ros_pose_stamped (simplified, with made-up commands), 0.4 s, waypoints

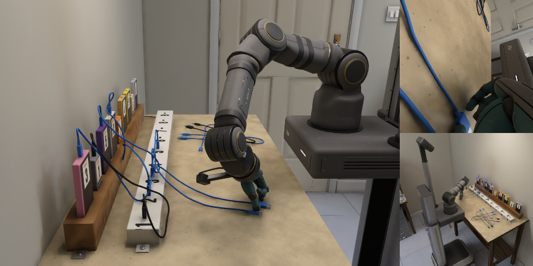R 307 259 821, -35 12 -93, -38 -93 2, 14, tips 14 21 90, 14 58 91, 6 37 63. Base. Camera 472 986 1243, -3 -94 -33, -100 3 1
pose: {position: {x: 0.3075, y: 0.2587, z: 0.8208}, orientation: {x: -0.964, y: 0.191, z: 0.185, w: 0.026}}
gripper: {position: 0.0136}
thumb: {thumb_x: 0.0136, thumb_y: 0.0211, thumb_z: 0.0902}
index: {index_x: 0.0142, index_y: 0.0578, index_z: 0.0911}
middle: {middle_x: 0.0056, middle_y: 0.0368, middle_z: 0.0628}
base: {forward: 0.0000, left: 0.0000, turn_left: 0.000}

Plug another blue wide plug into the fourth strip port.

pose: {position: {x: 0.3048, y: 0.2528, z: 0.8160}, orientation: {x: -0.964, y: 0.191, z: 0.184, w: 0.025}}
gripper: {position: 0.0135}
thumb: {thumb_x: 0.0145, thumb_y: 0.0215, thumb_z: 0.0903}
index: {index_x: 0.0137, index_y: 0.0585, index_z: 0.0911}
middle: {middle_x: 0.0056, middle_y: 0.0368, middle_z: 0.0629}
base: {forward: 0.0000, left: 0.0001, turn_left: 0.000}
